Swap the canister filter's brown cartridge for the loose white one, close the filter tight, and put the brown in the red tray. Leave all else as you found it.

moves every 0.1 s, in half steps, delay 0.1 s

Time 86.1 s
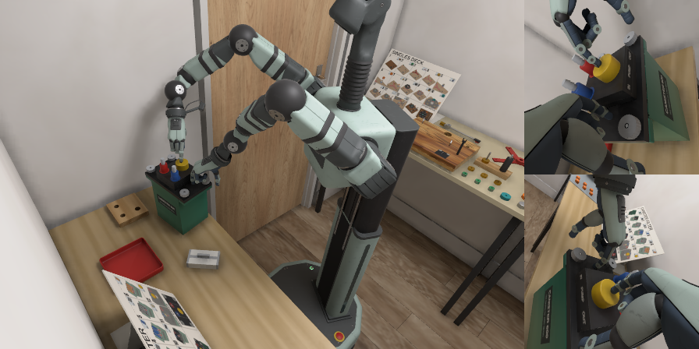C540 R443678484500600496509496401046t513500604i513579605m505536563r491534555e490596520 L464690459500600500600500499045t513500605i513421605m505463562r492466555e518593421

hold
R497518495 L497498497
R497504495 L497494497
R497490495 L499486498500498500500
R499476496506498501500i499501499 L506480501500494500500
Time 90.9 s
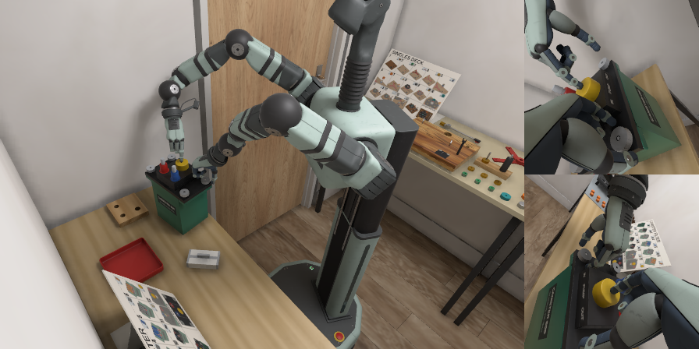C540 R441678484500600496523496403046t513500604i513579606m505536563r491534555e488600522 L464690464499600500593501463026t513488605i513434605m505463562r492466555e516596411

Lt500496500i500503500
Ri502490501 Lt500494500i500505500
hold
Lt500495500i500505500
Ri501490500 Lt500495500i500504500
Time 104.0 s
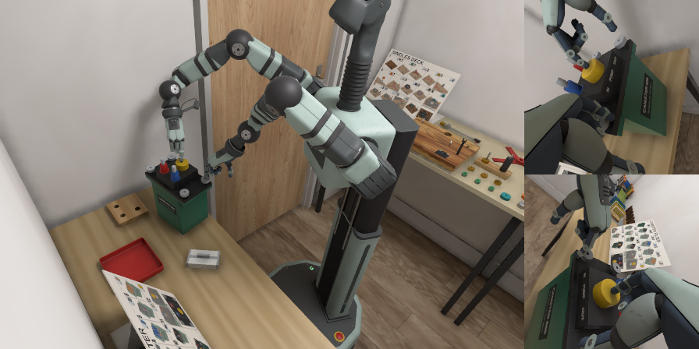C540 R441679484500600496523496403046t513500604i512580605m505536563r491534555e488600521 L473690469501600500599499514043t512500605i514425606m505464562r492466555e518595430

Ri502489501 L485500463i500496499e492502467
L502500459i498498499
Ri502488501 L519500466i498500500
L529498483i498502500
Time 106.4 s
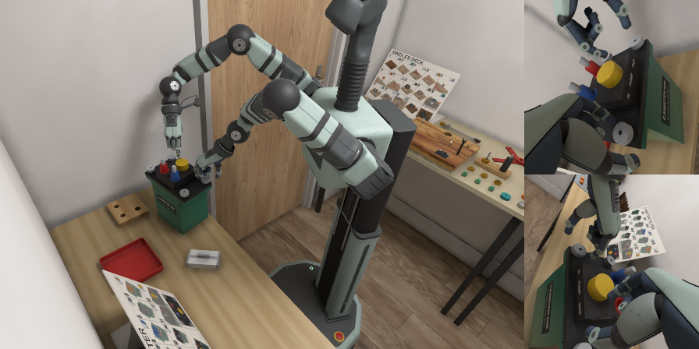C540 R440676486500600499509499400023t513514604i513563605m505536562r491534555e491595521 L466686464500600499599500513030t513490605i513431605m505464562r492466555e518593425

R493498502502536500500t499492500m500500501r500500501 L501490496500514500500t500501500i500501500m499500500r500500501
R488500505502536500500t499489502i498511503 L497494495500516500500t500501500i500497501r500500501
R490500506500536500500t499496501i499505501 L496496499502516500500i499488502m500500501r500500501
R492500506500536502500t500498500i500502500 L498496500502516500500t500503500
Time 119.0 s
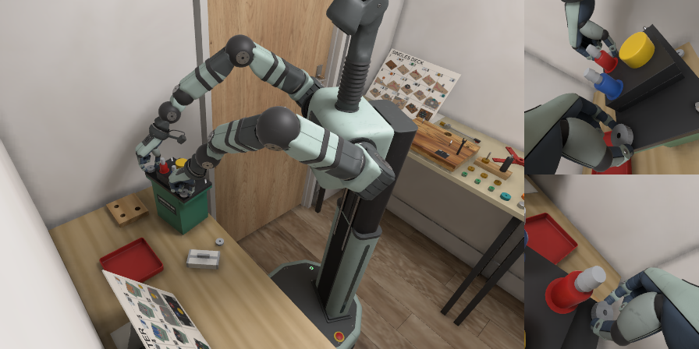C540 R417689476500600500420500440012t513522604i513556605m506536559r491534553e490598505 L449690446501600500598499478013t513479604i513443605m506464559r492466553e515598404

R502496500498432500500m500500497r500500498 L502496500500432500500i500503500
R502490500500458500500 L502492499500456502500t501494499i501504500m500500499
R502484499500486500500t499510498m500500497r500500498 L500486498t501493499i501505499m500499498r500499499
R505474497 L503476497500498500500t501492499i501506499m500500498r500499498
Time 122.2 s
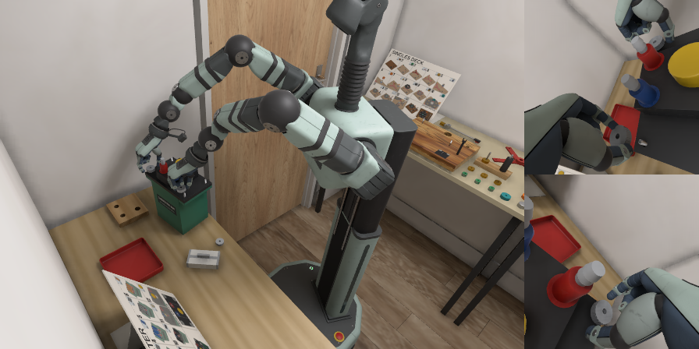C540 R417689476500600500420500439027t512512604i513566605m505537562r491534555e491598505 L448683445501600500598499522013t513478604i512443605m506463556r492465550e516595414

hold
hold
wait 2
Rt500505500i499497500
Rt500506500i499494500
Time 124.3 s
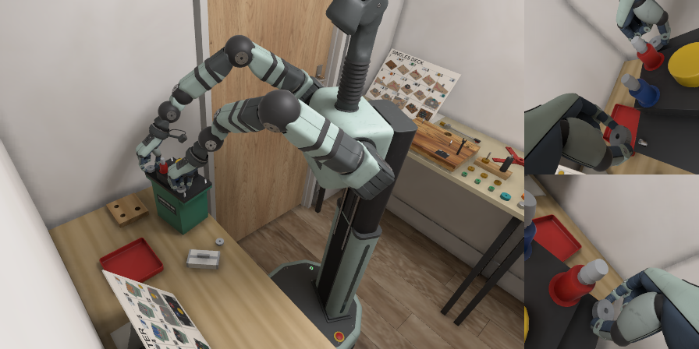C540 R417689476500600500420500439013t513522604i513559605m505537556r491534551e490598505 L448683444501600500598500522013t513478604i512443605m506463556r492465550e516595414

R502498499498438500500
R502498499498408500500
R502498499498398500500t500505499m500500501
R501494502500422500500t499506499i501496500e461588548
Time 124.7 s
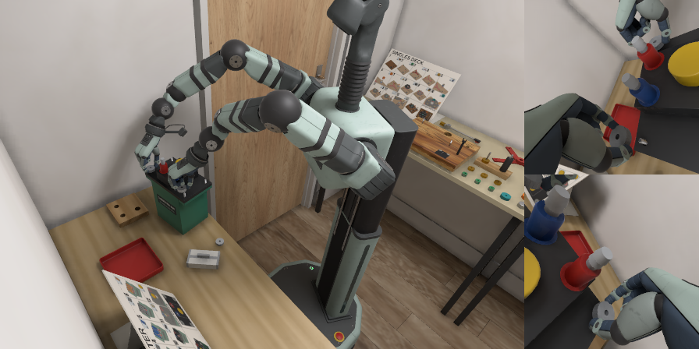C540 R417689476500600500451500413013t514521605i513557605m505537556r491535550e485606511 L449682444500600500598500522013t512479604i513443605m506463557r492465550e516595414

R503484505500464502500t498508498m500500499r500500499
R504474499500494502500i501493499r500501498
R507468496500508500500i501490497m500500498
R507472498500514500500t500505499i501492498m500501498r500501498
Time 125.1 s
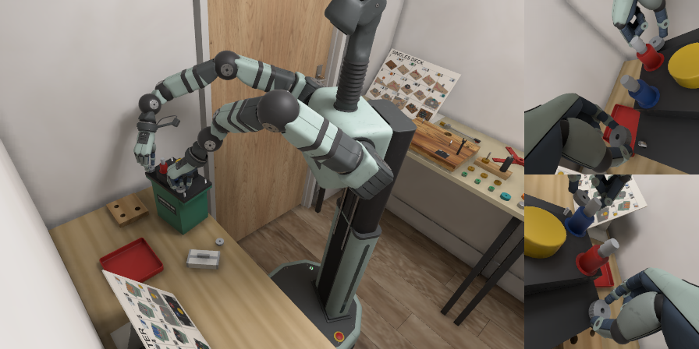C540 R417687476500600500483500401009t513525604i513556605m505537556r491535550e481614517 L448683445501600500598499522013t512479604i513443605m506463557r492465550e516595414

R504480499500514500500t500495501i499504501m500499506r500499505 Lt501496500i500503500
R502488499500508500500m500500506r500499505
R502494499m500500504
R502498499500502500500m500500502r500499504
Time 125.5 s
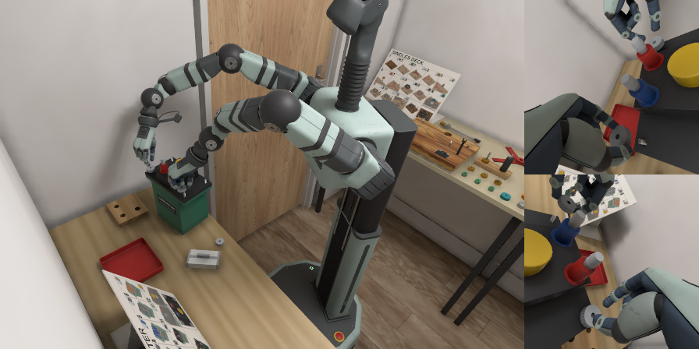C540 R417682476500600500475500403009t513524604i513555605m505536559r491535553e483609517 L448683445501600500598500522013t512478604i513443605m506463557r492465550e516595414

R504498499m500500502 Lt501496500i501505499
hold
Rt500498500i500501500m500500502
R504500499500504500500t500495500i500505500
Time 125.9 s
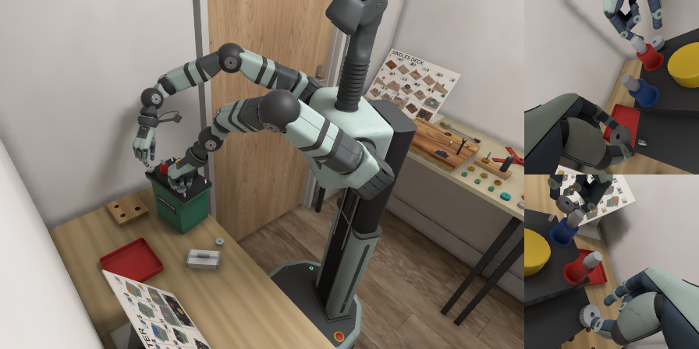C540 R417682476500600500474500403011t513523604i513556605m506536561r491534556e483609517 L448683445501600500598499522013t512478605i513443605m506463557r492465550e516595414

R502500499500510500500t500492500i500508500
R503502497500520500500t500491500i500509500
R505502497500530500500
R507508498502534500500
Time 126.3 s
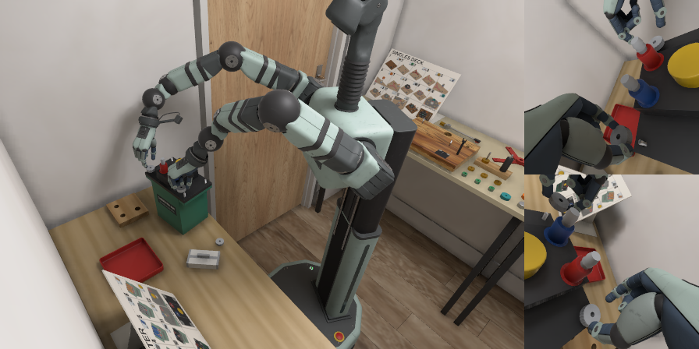C540 R417683476500600500466500406021t512516604i513563605m506536562r491534556e484606516 L448683445501600500598499522013t513478605i513443605m506463557r492465550e516595414

R504514499502534500500
R502522499500526500500
R502528499500514502500
R502522500
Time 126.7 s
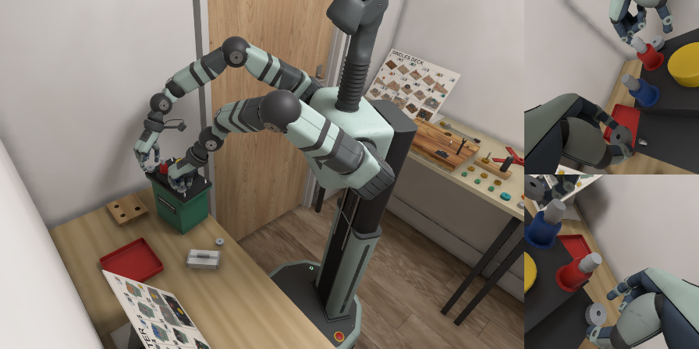C540 R417686476500600500445500417026t512513604i513566605m506536562r491534556e487602512 L449683444500600500598500522013t513478605i513443605m506463557r492465550e516595414

R504508501
R504500499500500500500
hold
hold
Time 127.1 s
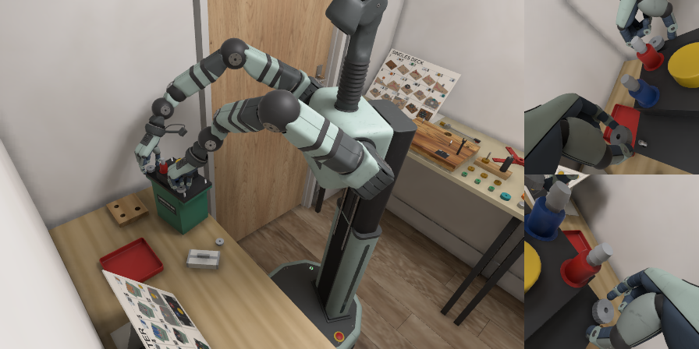C540 R417689476500600500443500418026t512512604i513566605m506536562r491534556e486603512 L448683445501600500598499522013t513478605i513443605m506463557r492465550e516595414

hold
hold
R505498497
hold
hold
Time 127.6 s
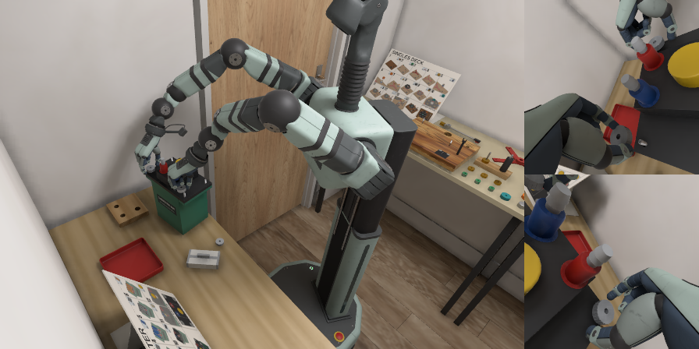C540 R417689476500600500443500418026t512512604i513566605m506536562r491534556e486603512 L448683445501600500598500522013t513478605i513443605m506463557r492465550e516595414

Rt500501500
Rt500505500i500496500 Lt501495499
Ri500495500
hold
Rt500504500i500495500
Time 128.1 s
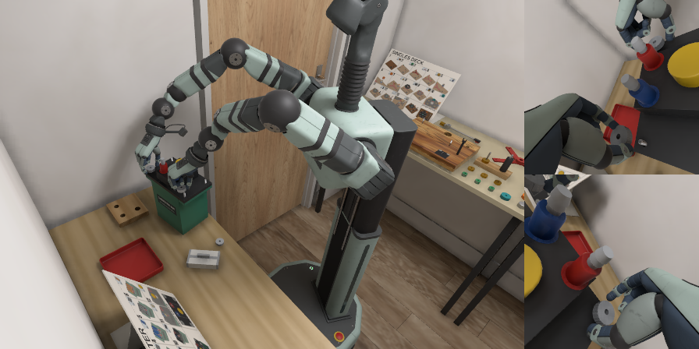C540 R417689476500600500443500418022t512516604i513563605m506536562r491534556e486603512 L448683445501600500598500522013t513478605i513443605m506463557r492465550e516595414

Ri500496500
Ri500496500
Rt500503500i500495500
Rt500503500
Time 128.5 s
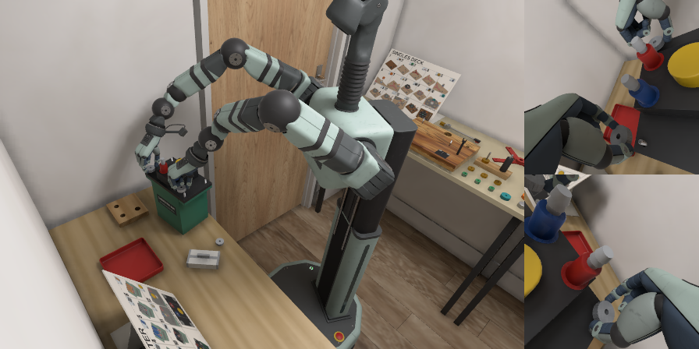C540 R417689476500600500443500418016t513519604i513558605m506536562r491534556e486603512 L448683445501600500598500522012t513478605i513443605m506463557r492465550e516595414

Rt500503500i500501500
Rt500499500i500499499
Rt500503500i500494499r500500499
Rt501508499i501489498m500500498r500500497
Ri501490498m500500497
Rt501508498i502490498
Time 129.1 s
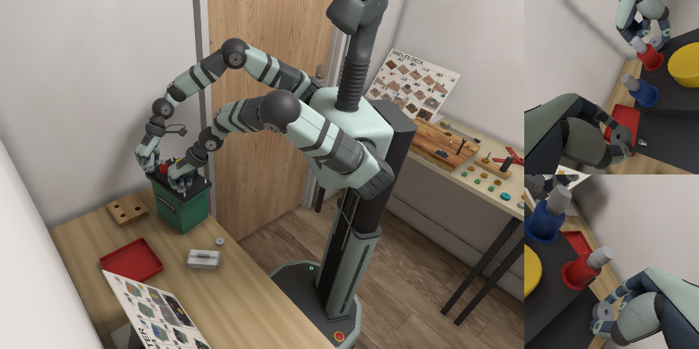C540 R417689476500600500443500418013t513521604i512556605m506536562r491534555e486603512 L448683445501600500598500522012t513478605i513443605m506463557r492465550e516595414

Ri501490498m500500497r500500498
Rm500500497r500500498
Rr500500498
Rm500500497r500500498
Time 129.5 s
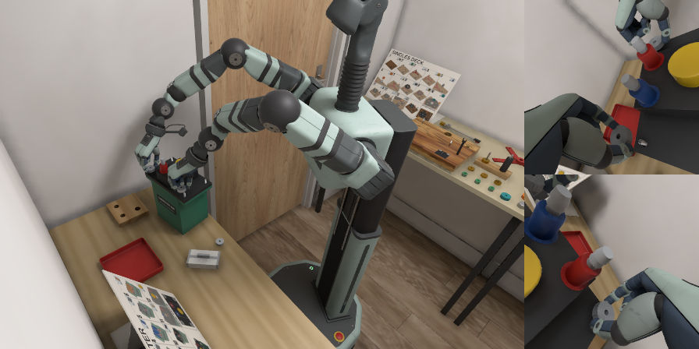C540 R417689476500600500443500418012t513522604i512556606m506536557r491534551e486603512 L448683444501600500598500522012t513478605i513443605m506463557r492465550e516595414

hold
Rm500500497r500501498
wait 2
R504498501500496500500m500501499r500501498
R504498501500486500500
R502498500500474500500
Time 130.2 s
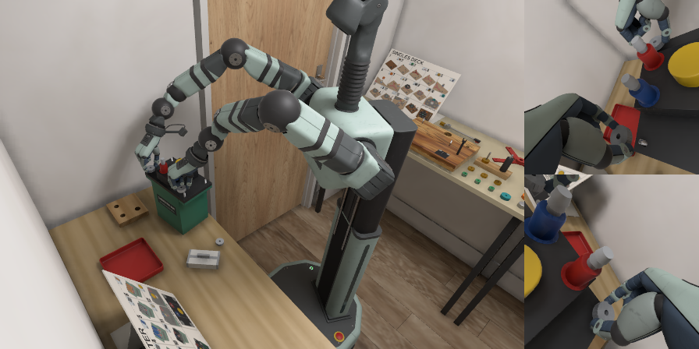C540 R417689476500600500444500417012t513522604i512556606m506536554r491535549e486603512 L448683444501600500598500522012t513478605i513443605m506463557r492465550e516595414

R502498499500470500500
R504498499500470500500
R504498499500470500500
R504498499500470500500
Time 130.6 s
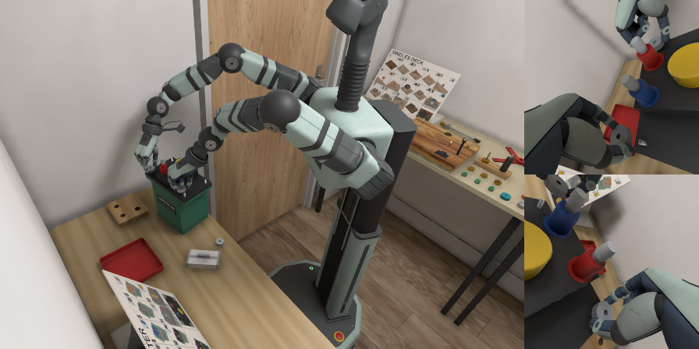C540 R417689476500600500463500407012t514521604i512556606m506537553r491535547e483608514 L448683445501600500598500522012t513478605i513443605m506463557r492465550e516595414

R504498499500470500500
R504498499500470500500
R504498499500474500500t498506499i501493498m500501500r500501500
R504498499500484500500t498504500i501495499m500500501r500500501
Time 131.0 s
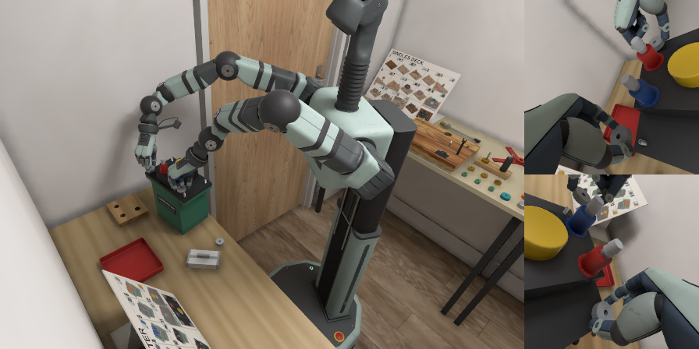C540 R417689476500600500485500401013t514521604i512555606m506537553r491535547e480616517 L448683445500600500598500522012t513478605i513443605m506463557r492465550e516595414

Rm500500502r500500502
Rm500499503
Rt500505499r500499502
Rt500503499i500497499
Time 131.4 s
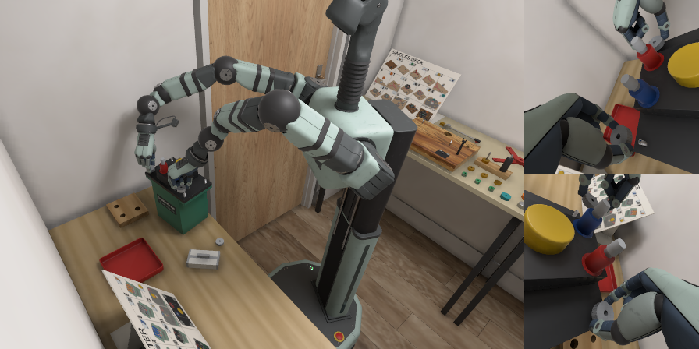C540 R417689476500600500492500400013t512520605i513556606m506537555r491536549e479620518 L448683445500600500598500522012t513478605i513443605m506463557r492465550e516595414

Rt500501500i500499500m500500499r500500499
Rt500499500i500501500
hold
Rt500499500i500501500
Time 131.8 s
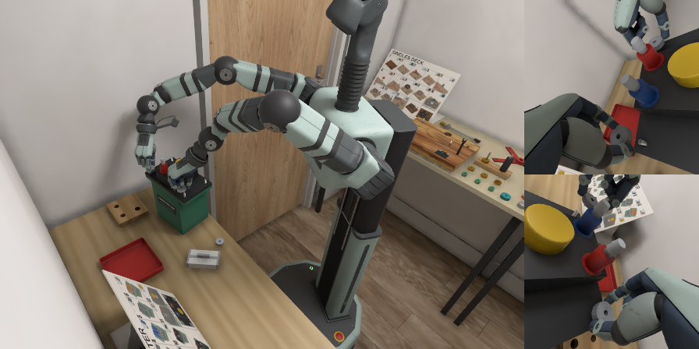C540 R417689476500600500492500400014t512520605i513557606m506537555r491535549e479620518 L448683445501600500598500522012t513478605i513443605m506463557r492465550e516595414

Rt500499500i500501500
Rt500496500i500504500
hold
Rt500499500m500500503r500499503
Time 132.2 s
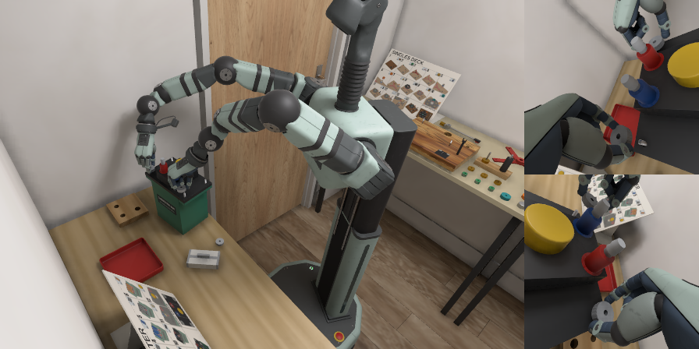C540 R417689476500600500492500400017t512518605i513558606m506537555r491535548e479620518 L448683445501600500598499522012t513478605i513443605m506463557r492465550e516595414

Rm500500505r500499505
Rm500500505
Rt500501500m499500504r500499504
Ri500499500m499500503
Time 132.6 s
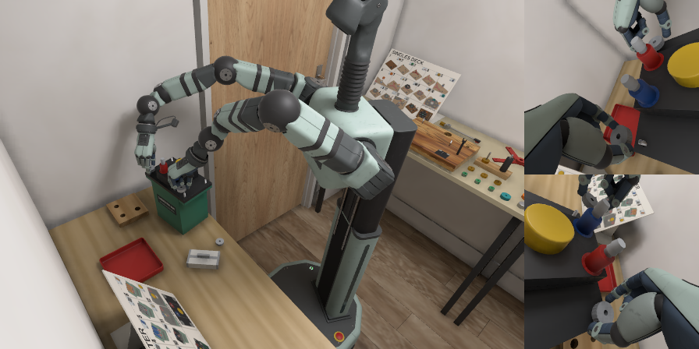C540 R417689476500600500492500400019t512517605i513561606m506536559r491534552e479620518 L448683445501600500598500522012t513478605i513443605m506463557r492465550e516595414

Rr500500502
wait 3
Rm500500501
R506498500
hold
hold
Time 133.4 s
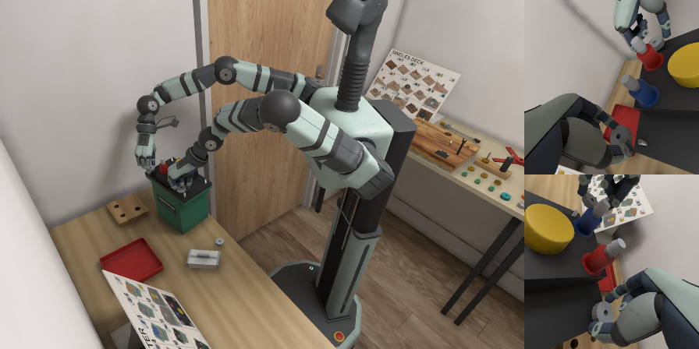C540 R417689476500600500492500400018t512517605i513561606m505536562r491534555e479619518 L448683445501600500598500522012t513478605i513443605m506463557r492465550e516595414

hold
R505498497500512500500
R505498497500528500500
R507496498500536500500
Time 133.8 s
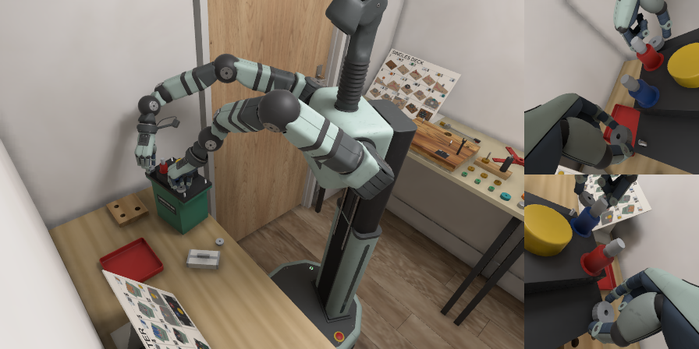C540 R417689476500600500485500401018t512517605i513561606m505536562r491534555e480618518 L448683445501600500598499522012t513478605i513443605m506463557r492465550e516595414

R507496498502538500500
R505498497502540500500
R502500499500548500500
R500500498500556502500
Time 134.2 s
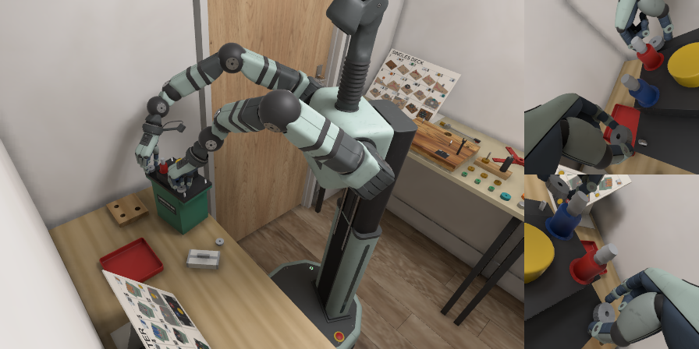C540 R418689476500600500456500410018t512517605i513561606m505536562r491534555e484607514 L449683445500600500598500522012t513478605i513443605m506463557r492465550e516595414

R502498499501560502500
R504496499502560500500
R502496499500560500500
R502498499500556500500
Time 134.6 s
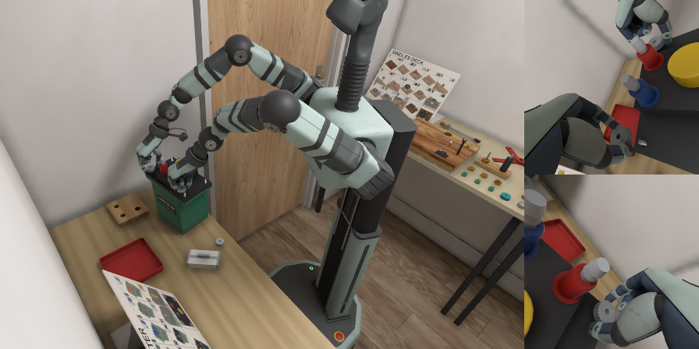C540 R418689476500600500421500439018t512517605i513561606m505536562r491534555e490599507 L448683445501600500598499522012t513478605i513443605m506463557r492465550e516595414

R502500499502534500500
R502500499501512502500
hold
R502498500500500500500
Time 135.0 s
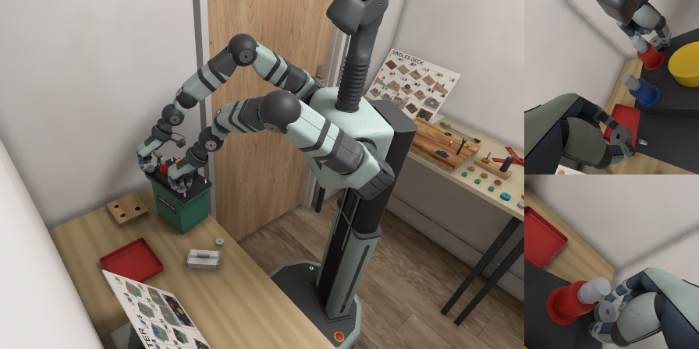C540 R418689475500600500410500457018t512517605i513561606m505536562r491534555e493596502 L448683444501600500598499522012t513478605i513443605m506463557r492465550e516595414

hold
R502498500 Lt499495499
hold
hold
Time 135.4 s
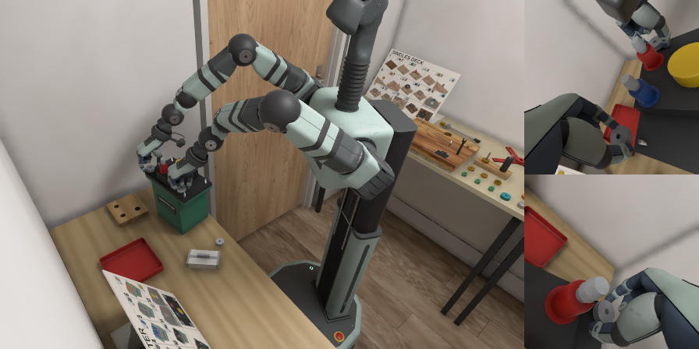C540 R417689476500600500410500457018t512517605i513561606m505536562r491534555e493596502 L448683445501600500598500522012t512478605i513443605m506463557r492465550e516595414

Rt500503500i500496500
Rt500506500i500493500
Rt500507500i500493500
Rt500506499i500498499
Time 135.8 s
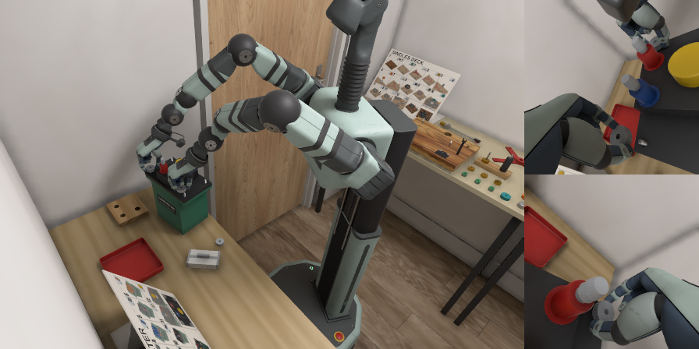C540 R417689476500600500410500457014t512521605i513558606m505536562r491534555e493596502 L448683445501600500598500522012t512478605i513443605m506463557r492465550e516595414

Rt500503499i500494498
Rt501507498i501489497m500500498r500500499
Rt501509498i502487497m500500497r500500497 Lt501495499
hold
